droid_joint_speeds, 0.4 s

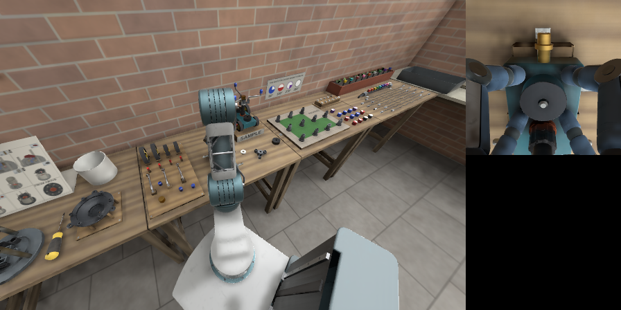R joints 46 -1 16 110 0 54 117, 432 -372 940, 0 0 -100, -95 -32 0, 65, tips 0 -42 157, 41 0 157, 0 42 157, -42 0 157. Torso joints 585. Base. Head -54 46. Camera -13 98 1557, 40 -56 -72, -81 -59 0

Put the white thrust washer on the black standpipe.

[-0.01, 0.01, -0.11, -0.10, 0.00, 0.20, 0.00, 0.59, 0.000, 0.000, 0.000, 0.000, 0.000, 0.000, 0.000, 0.000, 0.000, 0.000, 0.000, 0.000, 0.000, 0.000, 0.000, 0.000, 0.00, 0.00]
